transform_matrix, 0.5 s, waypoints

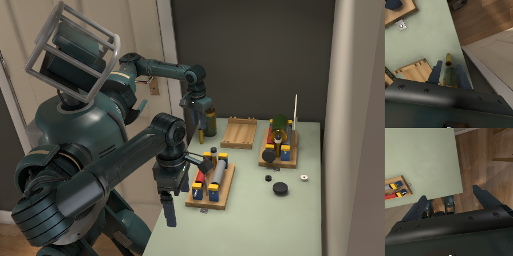R 363 -201 270, 0 -1 -100, 0 -100 1, 110. L 256 432 90, -1 0 -100, -82 57 0, 33. Base. Camera 635 -919 957, -25 81 -53, 97 23 -9
right matrix: 1.000 0.000 0.000 0.363 0.000 -1.000 -0.007 -0.201 0.000 0.007 -1.000 0.270; gripper: 0.110
left matrix: -0.567 -0.824 -0.007 0.256 -0.824 0.567 -0.004 0.432 0.007 0.004 -1.000 0.090; gripper: 0.033
base: 0.000 0.000 0.000

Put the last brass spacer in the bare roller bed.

right matrix: 1.000 0.000 0.000 0.363 0.000 -1.000 -0.008 -0.201 0.000 0.008 -1.000 0.269
left matrix: -0.567 -0.824 -0.007 0.258 -0.824 0.567 -0.004 0.433 0.007 0.004 -1.000 0.067
